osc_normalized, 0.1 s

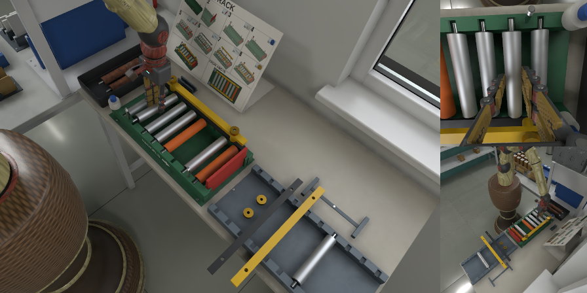R 540 -85 867, -9 1 -100, 18 98 0, 29. Camera 58 -618 1694, 48 27 -84, 57 -82 6

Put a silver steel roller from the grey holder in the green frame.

[-0.004, 0.000, -0.017, -0.006, -0.045, 0.000, 0.73]
